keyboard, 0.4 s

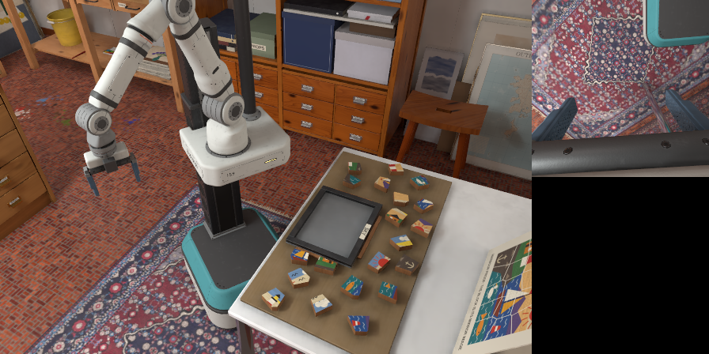R -468 820 955, 1 100 0, 89 -1 45, 110. Base. Camera 1078, -3 65 76, 100 4 0

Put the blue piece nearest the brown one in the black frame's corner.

> f1 w1 B 19 3 11.3
